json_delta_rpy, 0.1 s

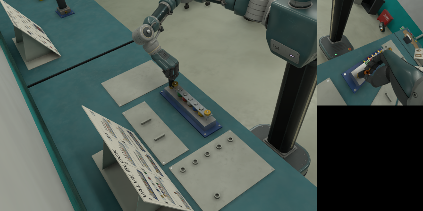R 453 -269 909, 0 0 -100, -43 90 0, 7, tips 15 32 124, 24 55 126, 6 52 125, -10 43 56, -22 42 51. Base. Camera 958 576 1733, -31 -63 -71, -84 54 -11

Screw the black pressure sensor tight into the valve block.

{"arm": {"position": {"x": -0.1, "y": -0.7, "z": -0.1}, "rotation": {"roll": 0.1, "pitch": 0.2, "yaw": -11.5}, "grip": 0.00}}
